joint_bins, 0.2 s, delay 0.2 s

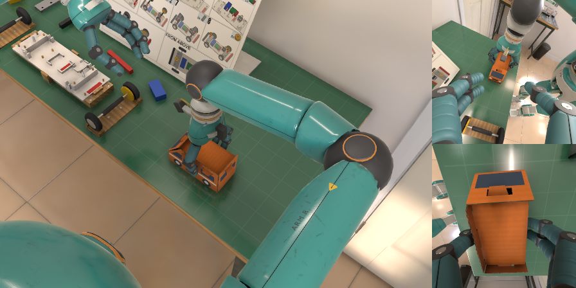R joints 116 47 -88 99 98 -81 90, 481 -59 53, -3 -6 -100, 97 -25 -2, 70, tips 0 -45 146, 12 41 143, -12 42 145. L joints 93 71 -50 85 -42 80 -136, 522 134 229, -18 -78 -59, -96 2 27, 66, tips 0 43 145, 12 -41 147, -12 -41 147. Torso joints 400. Base. Camera 13 -244 869, 52 18 -84, 40 -92 5

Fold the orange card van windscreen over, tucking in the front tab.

128 128 128 128 128 128 128 173 128 128 128 128 128 128 128 128 128 128 128 128 128 128 128 128 133 128 128 128 128 128 128 128 128 128 128 128 128 128
